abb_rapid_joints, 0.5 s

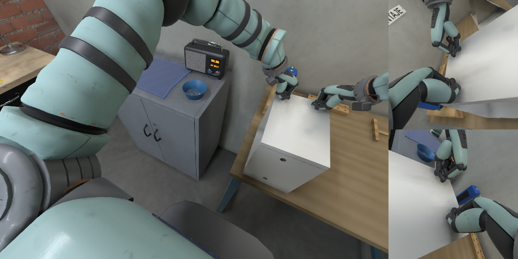R joints 107 57 -110 90 119 -35 15, 563 -138 209, 0 0 -100, 76 65 0, 0, tips 28 57 82, 17 35 53, 5 34 54. L joints 120 29 -129 74 -24 27 141, 564 -15 209, 1 -1 -100, -56 83 -1, 0, tips 28 -57 82, 18 -35 53, 4 -34 54. Torso joints 320. Base. Head 29 50. Camera 80 37 563, 53 31 -79, 48 -88 -2
T_ROB_R: MoveAbsJ [107.5,57.3,-109.9,90.0,118.6,-35.4,15.5], vmax, fine, tool0;
T_ROB_R: g_MoveTo 0.0;
T_ROB_R: Set_thumb [27.8,57.5,81.6];
T_ROB_R: Set_index [17.2,35.5,52.7];
T_ROB_R: Set_middle [4.6,34.0,54.1];
T_ROB_L: MoveAbsJ [120.5,28.7,-128.5,73.8,-23.6,27.5,140.5], vmax, fine, tool0;
T_ROB_L: g_MoveTo 0.0;
T_ROB_L: Set_thumb [28.2,-57.4,81.7];
T_ROB_L: Set_index [17.6,-35.5,53.2];
T_ROB_L: Set_middle [4.2,-33.9,54.0];
Set_torso [319.9];
Set_base [0.0,0.0,0.0];
Set_head [28.9,49.9];

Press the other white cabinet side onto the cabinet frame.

T_ROB_R: MoveAbsJ [106.4,56.0,-110.7,89.3,117.4,-34.7,15.7], vmax, fine, tool0;
T_ROB_R: Set_thumb [30.7,49.4,91.3];
T_ROB_R: Set_index [17.2,35.0,53.1];
T_ROB_R: Set_middle [4.6,33.7,54.2];
T_ROB_L: MoveAbsJ [119.1,27.2,-128.9,72.5,-23.8,27.1,140.5], vmax, fine, tool0;
T_ROB_L: Set_thumb [30.0,-50.1,90.8];
T_ROB_L: Set_index [17.5,-35.3,54.1];
T_ROB_L: Set_middle [5.0,-33.9,53.5];
Set_torso [317.8];
Set_base [-0.2,0.0,0.0];
Set_head [29.0,49.8];
